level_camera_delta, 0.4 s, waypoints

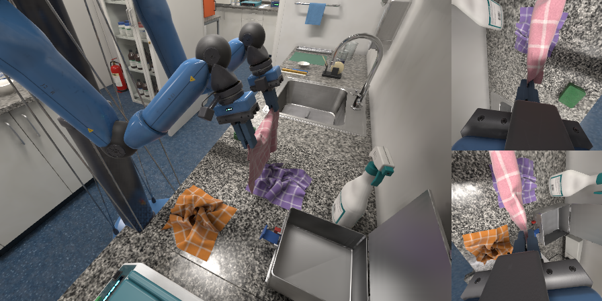R 63 338 416, 39 90 -19, 80 -44 -40, 8. L 163 350 616, 39 90 -19, -80 44 40, 3. Base. Camera 580, 0 66 75, 100 -1 0

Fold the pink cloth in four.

R463531518502500505498 L464531517502500504502 B500500500
